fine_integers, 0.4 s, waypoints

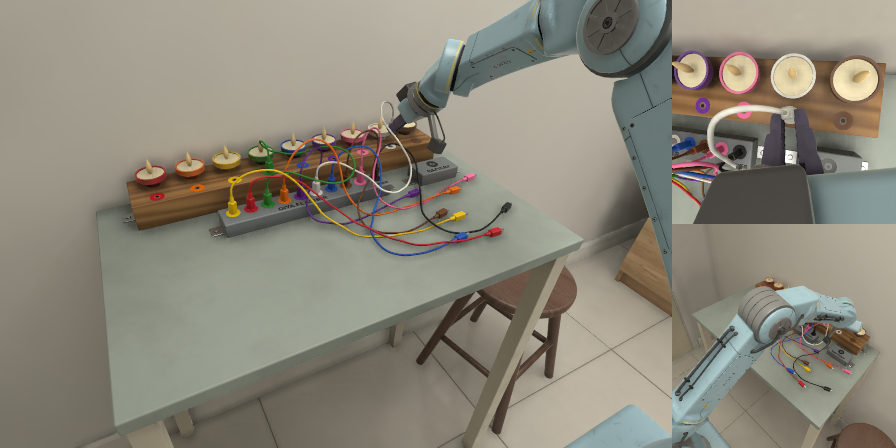R 766 -73 889, 62 17 -77, 27 -96 0, 11. Base. Camera 91 419 1244, 71 -38 -60, -45 -89 2
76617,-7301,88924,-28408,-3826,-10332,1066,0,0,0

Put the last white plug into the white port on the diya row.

76289,-7122,87253,-28415,-3832,-10328,0,-15,0,0
